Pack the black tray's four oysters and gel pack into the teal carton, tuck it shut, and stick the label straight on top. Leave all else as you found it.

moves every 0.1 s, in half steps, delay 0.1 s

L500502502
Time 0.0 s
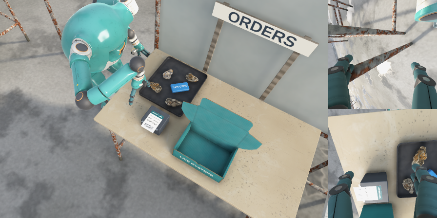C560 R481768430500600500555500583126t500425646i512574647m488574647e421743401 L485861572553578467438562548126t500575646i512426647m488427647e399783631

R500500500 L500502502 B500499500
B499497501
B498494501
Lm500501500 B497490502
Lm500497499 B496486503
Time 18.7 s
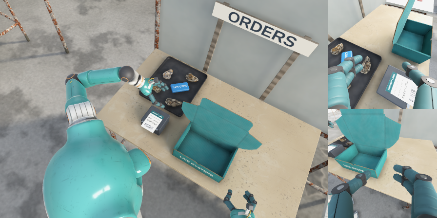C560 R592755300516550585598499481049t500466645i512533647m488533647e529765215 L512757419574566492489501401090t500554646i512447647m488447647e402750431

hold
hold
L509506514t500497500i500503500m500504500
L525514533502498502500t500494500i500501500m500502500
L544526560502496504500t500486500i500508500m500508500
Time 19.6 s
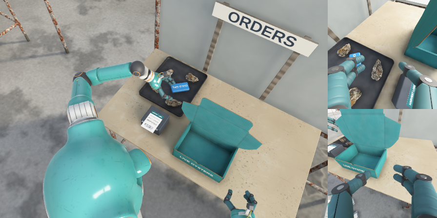C560 R592755300516550585598499481049t500466645i512533647m488533647e529765215 L524765436572569496493502400077t500546646i512452647m488452647e412750434

L570544597506494504500
L572544599506492506500
L572544599506492506500
L572542599506492504500
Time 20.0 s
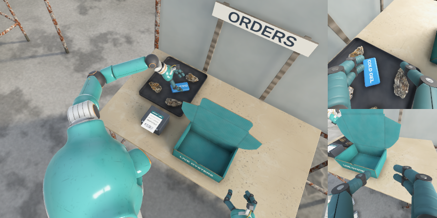C560 R592755299516550585598499481049t500466645i512533647m488533647e529765215 L541776461569572502497505400082t500550646i512451647m488451647e435750437

L570544597504494504500
L565544586504494504500
L555544574504494504500
L536536549504496502500
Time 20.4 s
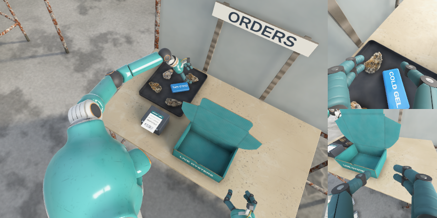C560 R592755300516550585598499481049t500466645i512533647m488533647e529765215 L554784479567574506501507400082t500550646i512451647m488451647e452748436

L519528525
L508516510502498500500
hold
hold
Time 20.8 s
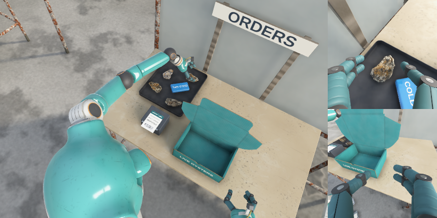C560 R592755299516550585598499481049t500466645i512533647m488533647e529765215 L559791486566575508502509400082t500550646i512451647m488451647e463745433

hold
L502510498t500496500i500503500m500503500
L504520498502502500500i500501500m500502500
L508532498502504500500t500490500i500505500m500506500
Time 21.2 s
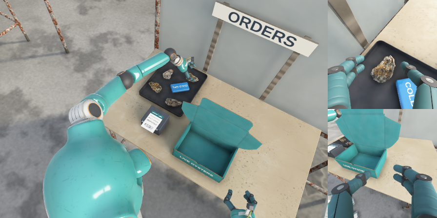C560 R592755299516550585598499481049t500466645i512533647m488533647e529765215 L559792486566575508502509400080t500549646i512452647m488452647e464746433

L508536498502504500500t500497500
L506538498m500505500
L502534500t500500499i500503500
L502522500t500501500m500502500
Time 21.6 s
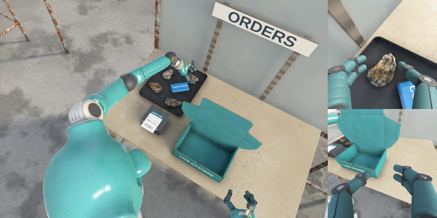C560 R592755299516550585598499481049t500466645i512533647m488533647e529765215 L560799485566575508500510401071t500544646i512456647m488456647e467747431

L502512500t500495499i500506499m500506499
Lt500499500i500500499m500500499
Li500500499
Li500498500m500498500
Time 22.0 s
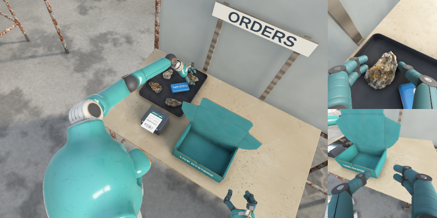C560 R592755299516550585598499481049t500466645i512533647m488533647e529765215 L561802485566575507500510401065t500542645i512460646m488460646e469747430

Lt500495500i500505500m500505500
hold
hold
Lt500495500i500505500m500505500
Lt500495500i500505500m500505500
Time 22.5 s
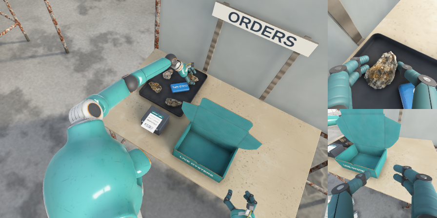C560 R592755299516550585598500481049t500466645i512533647m488533647e529765215 L561802485566575507500510400058t500539645i512463646m488464646e469747430

Lt500495500i500505500
Lt500495500i500505500m500504500
Lt500495500i500505500m500504500
Lt500495500i500505500m500504500
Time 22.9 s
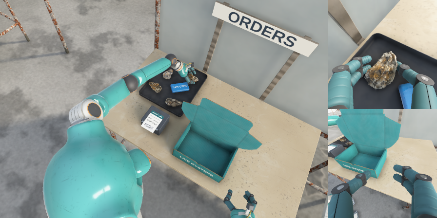C560 R592755299516550585598499481049t500466645i512533647m488533647e529765215 L561802485566575507500510401049t500534645i512468646m488468646e469747430

Lt500495500i500505500m500504500
Lt500495500i500505500m500504500
Lt500495500i500505500m500504500
Lt500495500i500504500m500504500
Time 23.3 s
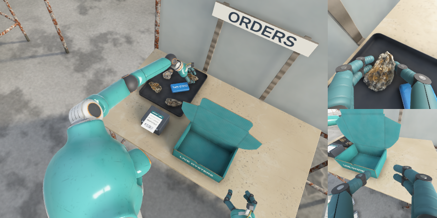C560 R592755299516550585598499482049t500466645i512533647m488533647e529765215 L561802486566575508500511401039t500528645i512475646m488470646e469747430

Lt500495500i500504500m500505500
Lt500495500i500504500
Lt500495500i500504500m500501500
Lt500501500i500505500m500499500
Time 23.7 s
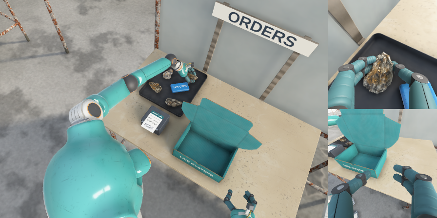C560 R592755299516550585598499481049t500466645i512533647m488533647e529765215 L561802486566575508500511401032t500524646i512478647m488471647e469747430

Lt500495498i500504499m500505499
Lt500488496i500508497m500510498
Lt500482494i500510496m500514497
Lt500484494i500511496
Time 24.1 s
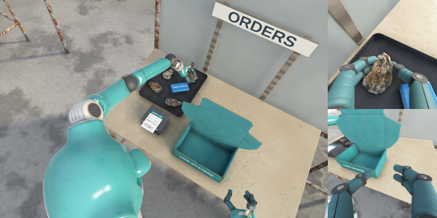C560 R592755299516550585598499481049t500466645i512533647m488533647e529765215 L561802486566575508500511401028t500521645i512480646m488473646e469747430

Li500512496m500514497
Lt500486495i500513496
hold
hold
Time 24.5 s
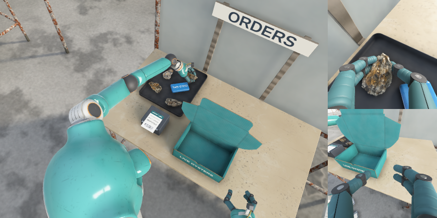C560 R592755299516550585598499481049t500466645i512533647m488533647e529765215 L561802486566575508500511401027t500521645i512480646m488473646e469747430

L500498498
L498490498
L498472494
L495452486500502500500t500491497i500509497m500508498
L481444467498504500500
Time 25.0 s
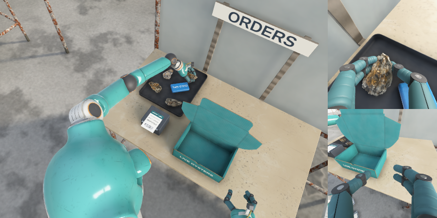C560 R592755300516550585598499481049t500466645i512533647m488533647e529765215 L560799485565575508500510401027t500521645i512480646m488474646e467747431

L466446445498508502500t500489496i500510497m500509498
L453454422496510502500t500487495i500511496m500510497
L443464406496512502500t500485495i500512496m500511497
L438472398496514504500e409508513
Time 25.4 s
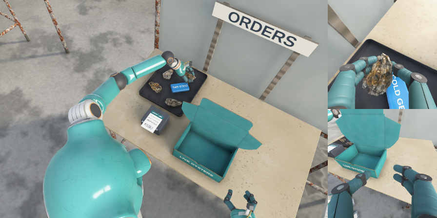C560 R592755300516550585598499482049t500466645i512533647m488533647e529765215 L554788474565576504495509401027t500521645i512480646m488474646e452750435

L436472396494516504500
L438474396494516504500
L438474396494516504500
L438472396494516504500
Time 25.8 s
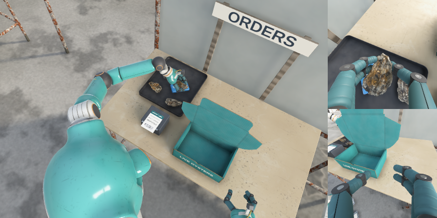C560 R592755299516550585598499482049t500466645i512533647m488533647e529765215 L541782451563577496485506401027t500521645i512480646m488474646e433752436

L436472396494516504500
L436472396494516504500
L436472396494516504500
L438472396494514504500
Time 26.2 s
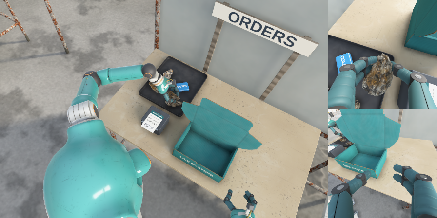C560 R592755299516550585598499482049t500466645i512533647m488533647e529765215 L527776428560579486474503403027t500521645i512480646m488474646e421750436

L440472396496514506500
L456476400496514504500
L480482405496514504500
L521492411496510502500
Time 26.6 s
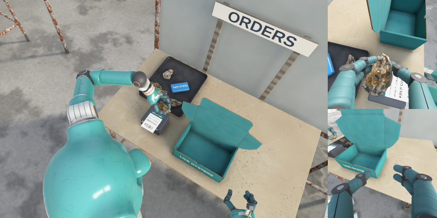C560 R592755299516550585598499482049t500466645i512533647m488533647e529765215 L515770403556580477464499407027t500521645i512480646m488474646e416749436

L559498418498508500500
L585504423500506500500
L597506428500506500500
L603508426500506500500
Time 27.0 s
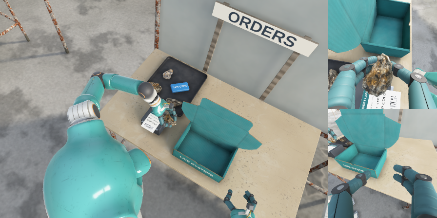C560 R592755300516550585598499481049t500466645i512533647m488533647e529765215 L529770386554580474459498409027t500521645i512480646m488474646e442754435

L603508426500504498500
L601508428502504498500
L601510428502504498500
L601510428500504498500
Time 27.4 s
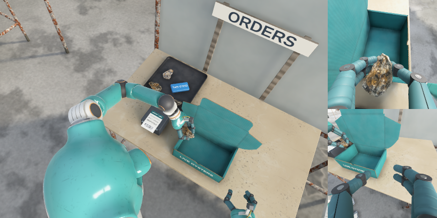C560 R592755300516550585598499481049t500466645i512533647m488533647e529765215 L548771372553580472456498410027t500521645i512480646m488474646e462757427

L599510428500504498500
L595514432500504498500
L586524439500504498500
L566546456
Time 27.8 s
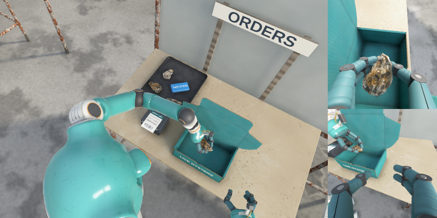C560 R592755299516550585598499481049t500466645i512533647m488533647e529765215 L570774356553580471453499412027t500521645i512480646m488474646e483756413

L545566472
L525580487
L514584495
L506574496
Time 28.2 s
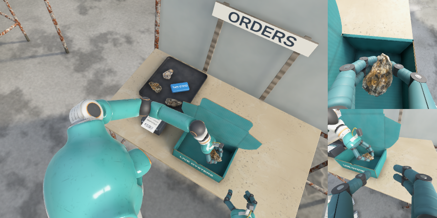C560 R592755299516550585598499481049t500466645i512533647m488533647e529765215 L581787349553580470452499412027t500521645i512480646m488474646e488759404

L504556498t500489497i500509498m500509498
L502534500t500496499i500503499m500503499
L500518500t500501500i500499500m500499500
Lt500502500i500498500m500498500
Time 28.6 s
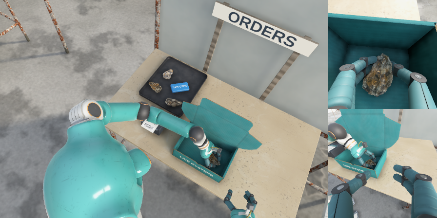C560 R592755299516550585598499481049t500466645i512533647m488533647e529765215 L582800349553580470452499412027t500521645i512480646m488474646e486764401

Lt500503500i500497500m500497500
Lt500504500i500496500m500496500
Lt500507500i500492500m500494500
Lt500506500i500493500m500497500
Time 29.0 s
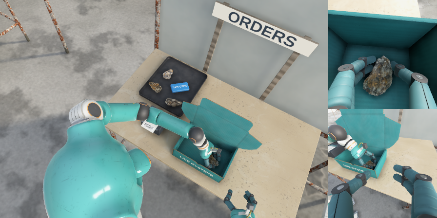C560 R592755299516550585598499482049t500466645i512533647m488533647e529765215 L582800348553580470452499412035t500526645i512476646m488470646e486764400

Lt500505500m500500501
L500498500i500497500m500501500
L500488500
L496472502
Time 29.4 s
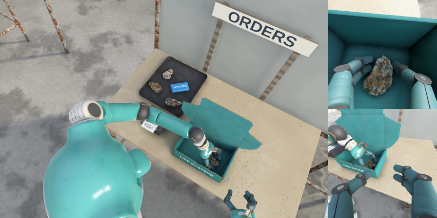C560 R592755299516550585598499481049t500466645i512533647m488533647e529765215 L582800348553580470452499412045t500531646i512470646m488469647e486764401

L490444508e507478522
L481424513500502500500t500505500i500495500m500495500
L463418527t500512500i500488500m500488500
L440428542502502498500
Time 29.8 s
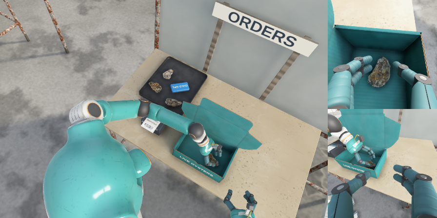C560 R592755299516550585598499482049t500466645i512533647m488533647e529765215 L579787350553579470451500413049t500534646i512468646m488467646e486759407

L420446557502504498500
L407464567502506498500m500497500
L401470574502506496500
L401474574502506496500e401486574
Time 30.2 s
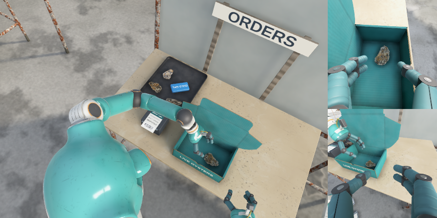C560 R592755299516550585598500482049t500466645i512533647m488533647e529766215 L563777361554579470450502414068t500543646i512458646m488458646e475759418

L399474574502506498500
L399474574500506498500
L399474572500506496500
L399474574502506496500
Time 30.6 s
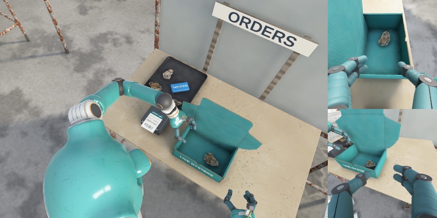C560 R592755299516550585598499482049t500466645i512533647m488533647e529766215 L542770377555578469446504416068t500543645i512458646m488458647e452755432

L401474574502508498500
L405478576502506498500
L419488583502506498500e370458501
L437502592502506498500e392478486
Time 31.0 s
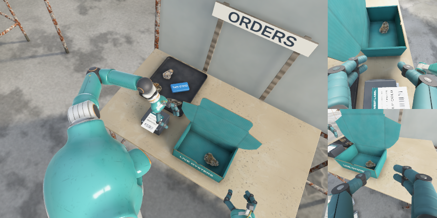C560 R592755299516550585598499482049t500466645i512533647m488533647e529766215 L520765393556577468443507418068t500543645i512458646m488458647e423744439

L460520605
L476536613500502500500
L486540618502504500500
L486544620
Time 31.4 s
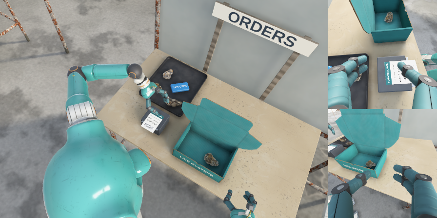C560 R592755299516550585598500481049t500466645i512533647m488533647e529765215 L509768414555576466440508420068t500543645i512458646m488458647e405742436

L486544618502502500500
L486544618502502500500
L487542620504504502500
L488544616
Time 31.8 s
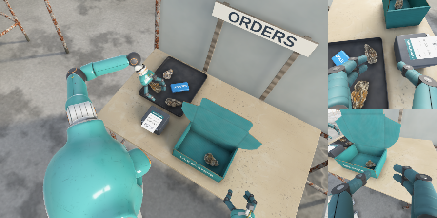C560 R592755299516550585598499481049t500466645i512533647m488533647e529765215 L506777440555576466438509422068t500543645i512458646m488458647e405744435

L488546604
L491544586502502500500
L494536556
L497526528
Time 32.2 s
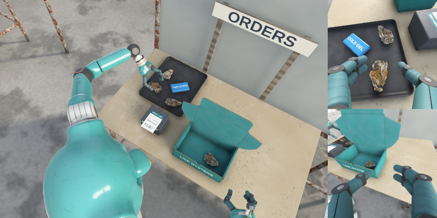C560 R592755300516550585598499481049t500466645i512533647m488533647e529765215 L502788464553577465436509424068t500543645i512458646m488458647e415746437

L498514510
L500504504
hold
L500500500
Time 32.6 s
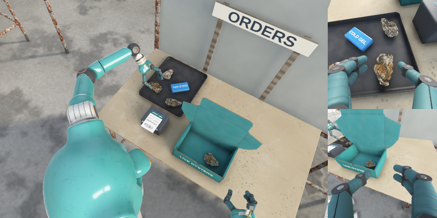C560 R592755299516550585598499481049t500466645i512533647m488533647e529765215 L502791466553577465436510424068t500543645i512458646m488458647e415746437

L500502500t500499500i500501500m500501500
L500510500502502500500t500494500i500504500m500504500
L500520500502504500500t500499500i500501500m500501500
L500532500500506500500t500493499i500506500m500506500
L500538500500506498500t500497500i500504500m500504500
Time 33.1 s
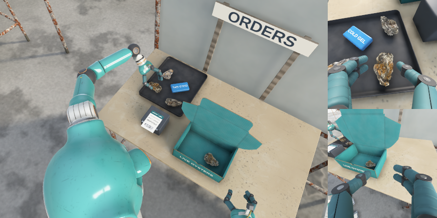C560 R592755299516550585598499481049t500466645i512533647m488533647e529765215 L502793466553578465435510424063t500540646i512460646m488460647e416747437

L500538502t500496500i500503500m500503500
L500532500502502500500t500490499i500507499m500508499
L500520500t500501500i500501500m500501500
L500512500t500502500
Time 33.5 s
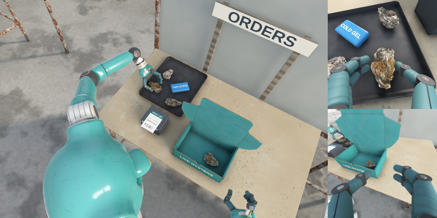C560 R592755300516550585598499481049t500466645i512533647m488533647e529765215 L502801466552577464433511427054t500535645i512464646m488464646e418750436

L500506502500500500500t500505501
Lt500505501
Lt500505501
Lt500497501i500505500m500505500
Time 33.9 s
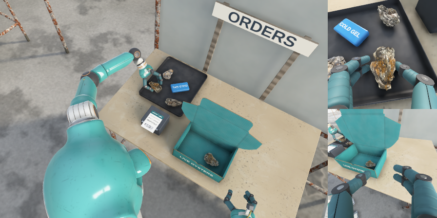C560 R592755299516550585598499481049t500466645i512533647m488533647e529765215 L502801467552577464433511427053t500534645i512465646m488465647e419751435

Lt500496500
Lt500496500m500505500
Lt500495500i500505500m500505500
Li500504500m500505500
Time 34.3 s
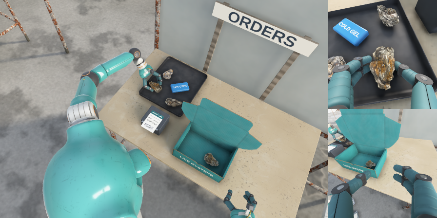C560 R592755299516550585598500481049t500466645i512533647m488533647e529765215 L502801466552577463433511427047t500532645i512469646m488469647e419751435

Li500504500m500505500
Lt500501500i500499500m500505500
Lt500498500i500501500m500501500
Lt500492498i500505499m500505499
Lt500485496i500511497m500510497
Lt500482495i500513497m500513497
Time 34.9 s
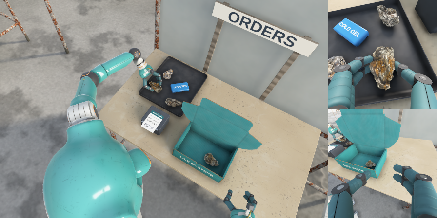C560 R592755299516550585598499481049t500466645i512533647m488533647e529765215 L502801467552577464433511427042t500530645i512471646m488472647e419751436

Lt500485496m500513497
Lt500485496i500513497m500514497
hold
hold
L498500498
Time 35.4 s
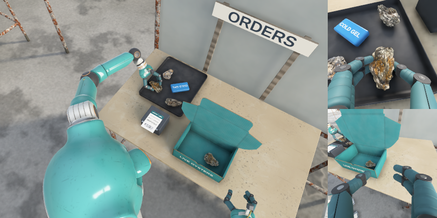C560 R592755299516550585598499481049t500466645i512533647m488533647e529765215 L502801467552577464433512427038t500527645i512472646m488473646e419751435

L498492496
L498474492
L501454486t500491498i500508499m500510498
L503440464498498502500
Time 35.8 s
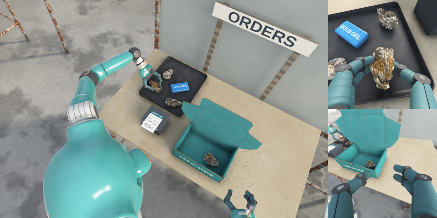C560 R592755300516550585598499482049t500466645i512533647m488533647e529765215 L502796465552578464433511427038t500528645i512473646m488473647e416749436

L508436440498496502500t500489497i500509498m500511497
L513436416498492502500t500486496i500510497m500512496
L514444400496490502500t500485496i500511497m500513496
L516448389494490504500
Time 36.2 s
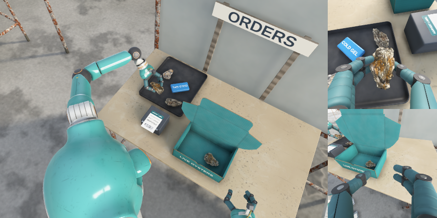C560 R592755299516550585598499482049t500466645i512533647m488533647e529765215 L505783448553578466437509423037t500528645i512474646m488474646e408745435

L518448387494490504500
L518450387496490504500
L516450387496490504500
L516450387494490504500
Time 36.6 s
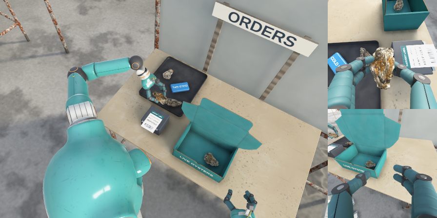C560 R592755300516550585598499481049t500466645i512533647m488533647e529765215 L509773427553579468442506419037t500528645i512474646m488474646e405743436

L520452389494490504500
L530462393496490502500
L544476400496492502500
L561496408496494504500
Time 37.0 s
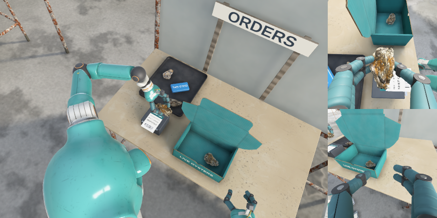C560 R592755299516550585598499481049t500466645i512533647m488533647e529765215 L515765403554579470448502415037t500528645i512474646m488474646e412739439

L577514415498496504500
L587524417498498504500
L591526417498498502500
L591526419498498502500
